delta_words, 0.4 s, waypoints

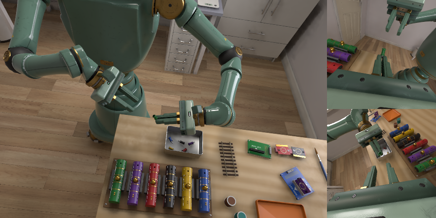R -38 573 397, 75 63 -18, -31 10 -95, 28. L 57 630 379, -96 29 2, 0 -7 100, 4. Camera 762, 9 83 56, 99 -11 0

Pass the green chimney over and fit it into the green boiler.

R right 39 down 19 near 6 tipnear 2 cw 2 tipright 2 L left 14 down 1 away 2 tipnear 4 cw 6 tipleft 2 close 4
